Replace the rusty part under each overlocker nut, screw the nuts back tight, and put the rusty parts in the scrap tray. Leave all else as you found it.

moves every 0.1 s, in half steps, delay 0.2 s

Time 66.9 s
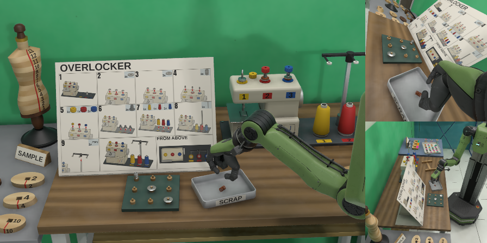C529 R523703531500600500431500573013t518527609i517568612m506543574r490540566e597678475

Rt498479501i501518499
Rt497489498
hold
hold
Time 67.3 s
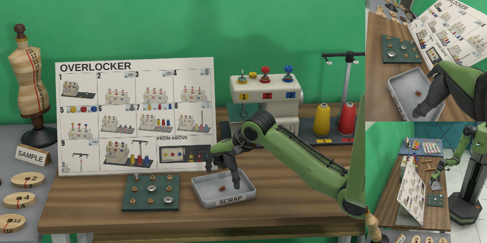C529 R523703531500600500431500573066t517491624i515602624m506543574r490540566e597678475

hold
R500492500
R500486500
R500478500
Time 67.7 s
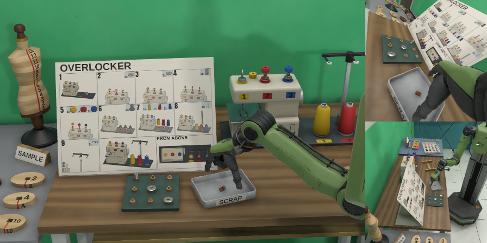C529 R523703531500600500431500573072t515488623i515606624m506543574r490540566e597678475

R500478500500502500500
R500482500
R500488500
hold
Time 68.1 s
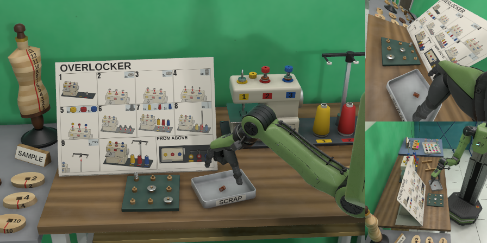C529 R523699531500600500432500573072t515488623i515606624m506543574r490540566e597678475

hold
hold
R500498500
R500486500e502486498
R500470500e502470498
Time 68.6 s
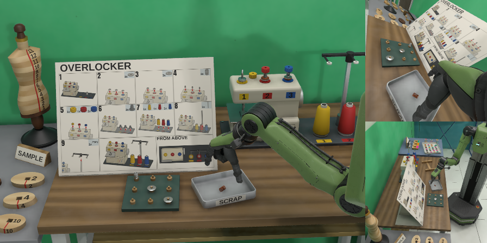C529 R523698531500600500432500573072t515488623i515606624m506543574r490540566e596678476

R500456498e500458498
R500448498e498456502
R500448500e498456502
R500454500e500456500
